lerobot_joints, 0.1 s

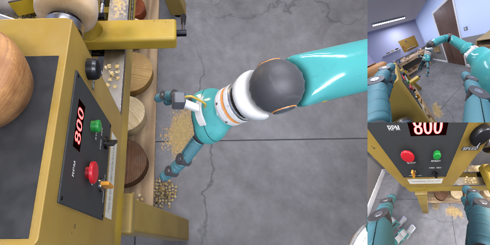R joints -21 117 65 125 -70 52 -73, 442 -199 1143, 54 43 -72, 63 -77 1, 126, tips 0 -75 145, 12 74 146, -12 74 147. L joints 68 48 31 133 -63 79 -101, 288 130 1312, 12 -99 -7, -90 -8 -43, 126, tips 0 75 145, 12 -74 147, -12 -74 147. Torso joints 441. Camera 279 -64 1698, 25 -29 -92, -80 -60 -3
{"right_j1.pos": -21.0, "right_j2.pos": 116.8, "right_j3.pos": 65.1, "right_j4.pos": 124.7, "right_j5.pos": -70.0, "right_j6.pos": 51.6, "right_j7.pos": -72.9, "right_grip.pos": 100, "right_thumb_x.pos": 0.0, "right_thumb_y.pos": -75.4, "right_thumb_z.pos": 145.4, "right_index_x.pos": 11.5, "right_index_y.pos": 73.9, "right_index_z.pos": 146.4, "right_middle_x.pos": -11.5, "right_middle_y.pos": 74.1, "right_middle_z.pos": 146.6, "left_j1.pos": 68.2, "left_j2.pos": 48.1, "left_j3.pos": 30.5, "left_j4.pos": 133.2, "left_j5.pos": -62.6, "left_j6.pos": 78.7, "left_j7.pos": -100.9, "left_grip.pos": 100, "left_thumb_x.pos": 0.0, "left_thumb_y.pos": 75.2, "left_thumb_z.pos": 145.4, "left_index_x.pos": 11.5, "left_index_y.pos": -74.1, "left_index_z.pos": 146.5, "left_middle_x.pos": -11.5, "left_middle_y.pos": -74.1, "left_middle_z.pos": 146.5, "t1.pos": 440.9}

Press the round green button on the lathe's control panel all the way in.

{"done": true}
